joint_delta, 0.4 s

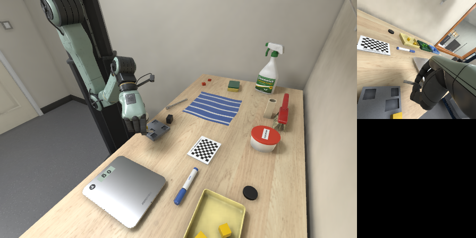R joints -41 -1 138 -26 -101 27, 445 210 67, 9 0 -100, 100 1 9, 0, tips 23 42 128, 25 64 130, 8 54 76, -14 51 68. Torso joints 654. Camera 947 242 491, -78 18 -61, 26 97 -5

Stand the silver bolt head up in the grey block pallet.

R396558456327431393500t502512494i502489494m500501500r500499500
